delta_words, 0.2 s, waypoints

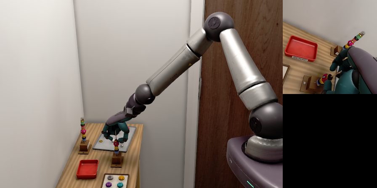R -112 731 1173, -3 100 -8, -95 0 32, 11, tips 17 28 107, 17 65 108, 7 43 71, -10 41 62, -22 40 57. Base. Camera 829, -1 41 91, 100 2 0

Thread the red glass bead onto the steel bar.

R away 1 close 1t500501499i500501499m500500503r500499503l500500502
